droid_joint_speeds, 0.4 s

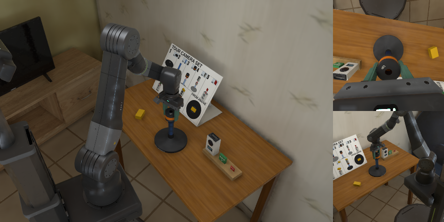R joints -34 36 94 0 49 -167, 475 199 178, 0 0 -100, -35 94 0, 55. Torso joints 440. Base. Camera -45 -709 1165, 35 65 -68, 88 -48 0

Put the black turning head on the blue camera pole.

[0.00, 0.05, 0.01, 0.00, -0.06, 0.00, 0.59, 0.000, 0.000, 0.000, 0.000]
